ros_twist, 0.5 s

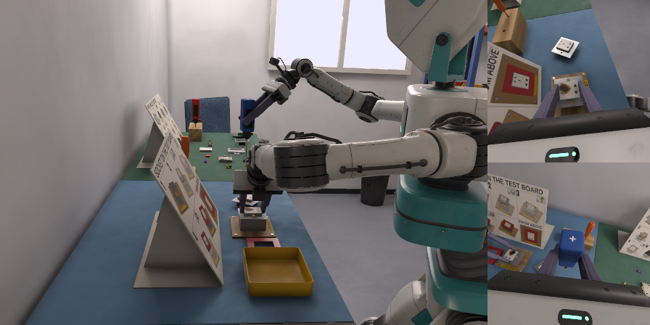R 630 -238 272, 61 41 -68, 56 -83 0, 42. L 514 1 63, 27 -59 -76, -91 -41 0, 49. Base. Camera 190 1054 507, 31 -91 -27, -94 -33 4

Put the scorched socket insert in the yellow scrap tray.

right_twist: {linear: {x: 0.000, y: 0.000, z: 0.000}, angular: {x: 0.00, y: 0.00, z: 0.00}}
right_gripper: {position: 0.032}
left_twist: {linear: {x: -0.001, y: 0.002, z: 0.034}, angular: {x: 0.00, y: 0.00, z: 0.00}}
left_gripper: {position: 0.039}
cmd_vel: {linear: {x: 0.000, y: 0.000}, angular: {z: 0.000}}
